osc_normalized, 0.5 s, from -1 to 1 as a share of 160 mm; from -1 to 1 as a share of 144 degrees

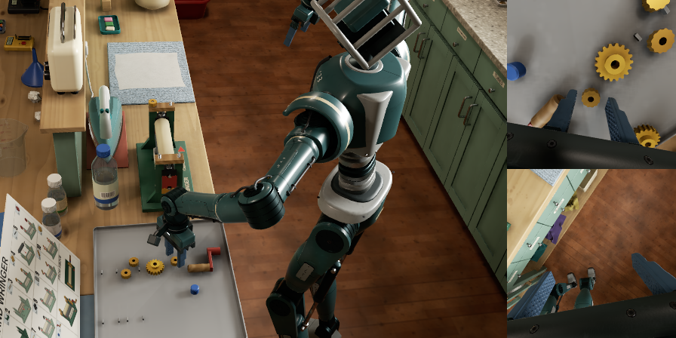R 356 -288 1193, 26 1 -96, 0 -100 -1, 110. L 277 497 893, 0 0 -100, 94 -33 0, 42. Base. Camera -415 1521 2286, 33 -68 -65, -86 -50 9

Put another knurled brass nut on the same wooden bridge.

[0.000, 0.000, 0.000, 0.000, 0.000, 0.000, -1.00, 0.000, 0.000, -0.071, 0.000, 0.000, 0.000, 0.24, 0.000, 0.000, 0.000]
